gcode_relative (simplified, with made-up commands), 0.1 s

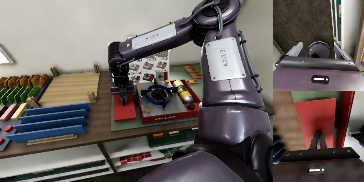R 493 -231 84, 0 0 -100, -46 -89 0, 9. L 354 448 162, 0 0 -100, 71 -71 0, 110. Base. Head -36 43. Camera 122 -48 540, 59 -43 -68, -59 -81 0

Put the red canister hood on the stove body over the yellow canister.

T1 G91 G1 X-1.3 Y-2.4 Z19.4 A0.0 B0.0 C0.0 S0.3
T2 G91 G1 X-0.4 Y0.2 Z0.1
